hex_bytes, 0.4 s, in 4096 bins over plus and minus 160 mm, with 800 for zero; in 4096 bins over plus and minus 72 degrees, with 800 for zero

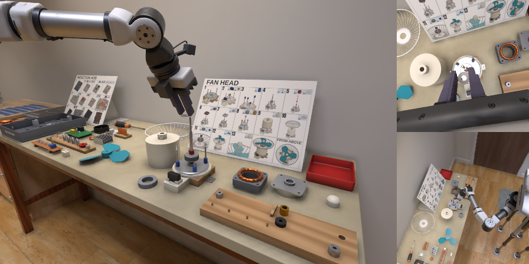R -39 129 575, 27 86 42, 84 0 -54, 22. Base. Camera 1140, -1 32 95, 100 3 0

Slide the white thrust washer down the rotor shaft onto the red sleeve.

8D88038A4800800800D26800800800
